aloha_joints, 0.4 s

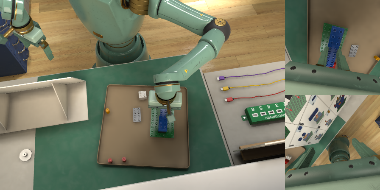R joints 133 13 -100 94 -95 103 -134, 475 -5 217, 0 0 -100, 0 -100 0, 110. L joints 118 93 -99 108 129 -115 80, 412 510 105, 0 0 -100, 45 -89 0, 24. Torso joints 200. Base. Camera 790 671 978, -40 -27 -88, -52 86 -2
[2.056, 1.621, -1.726, 1.879, 2.246, -2.009, 1.391, 0.22, 2.318, 0.219, -1.739, 1.638, -1.660, 1.801, -2.345, 1.00, 0.200, 0.000, 0.000, 0.000]

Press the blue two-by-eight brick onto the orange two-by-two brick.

[2.036, 1.620, -1.742, 1.875, 2.210, -1.958, 1.361, 0.00, 2.317, 0.215, -1.741, 1.631, -1.660, 1.802, -2.349, 1.00, 0.199, 0.000, 0.000, 0.000]
